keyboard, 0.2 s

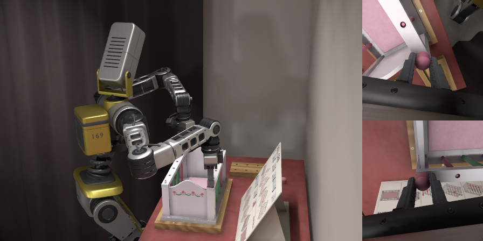R 82 758 1521, 0 100 0, 4 0 100, 26. L -15 758 1879, 0 100 0, -60 0 80, 26. Base. Camera 951, -1 32 95, 100 3 0

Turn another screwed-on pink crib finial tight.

R> e24 x26 L> a1 w1 e24 x26
